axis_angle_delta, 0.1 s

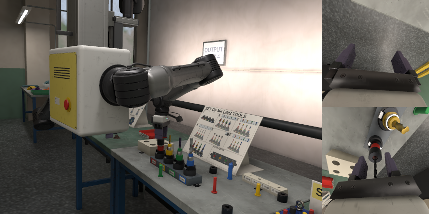R 425 102 146, 0 0 -100, -88 -47 0, 46. L 257 369 118, 0 0 -100, 0 -100 0, 94. Base. Camera -395 -918 458, 62 78 -13, 78 -62 4

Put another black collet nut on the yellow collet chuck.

right position: 0.1 0.0 3.6
left position: 0.0 0.0 0.0
base: 0.0 0.0 0.0
